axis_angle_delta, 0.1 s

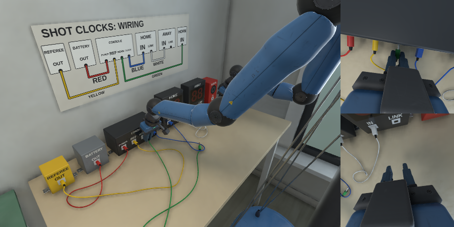R 537 -212 116, 38 0 -93, 0 -100 0, 31. L 653 260 50, 37 0 -93, 0 -100 0, 13. Base. Camera -7 730 640, 63 -61 -49, -71 -71 -3

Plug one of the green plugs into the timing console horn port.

right position: 0.2 0.0 -0.1; rotation: 0.14 0.99 0.02 0.1
left position: 1.5 -0.1 0.1; rotation: -0.17 -0.96 -0.23 0.5; gripper: 0.0
base: 0.0 0.0 0.0
